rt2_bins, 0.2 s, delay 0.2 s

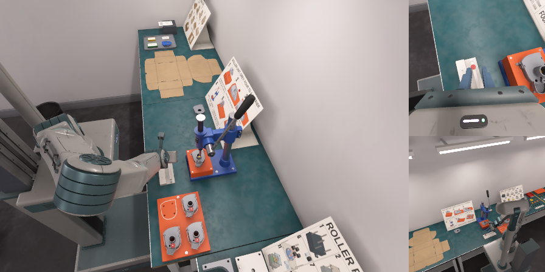R 377 44 72, 18 58 -80, 98 -20 8, 23. Camera 398 -526 888, 16 62 -77, 98 -22 2

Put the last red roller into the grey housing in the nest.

0 127 129 120 155 128 128 201
